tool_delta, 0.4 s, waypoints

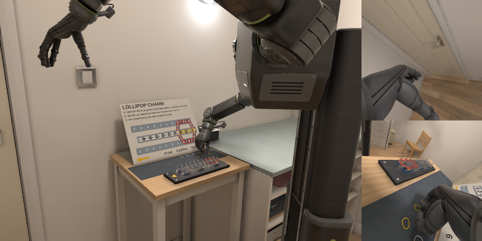R 128 448 1199, 6 100 -4, -63 0 -78, 3, tips 15 28 90, 15 51 91, 5 37 62, -9 34 55, -18 33 50. L -281 5 636, 0 100 0, 100 0 -8, 81, tips 13 10 103, 18 -89 104, 3 -89 105, -11 -90 102, -24 -88 86. Base. Camera 466, 0 23 97, 100 -1 0

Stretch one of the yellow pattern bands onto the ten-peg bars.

R501506518500500498497t500502500i500498501m500500500r500500500l500500500 L500500500500500500500 B500500500
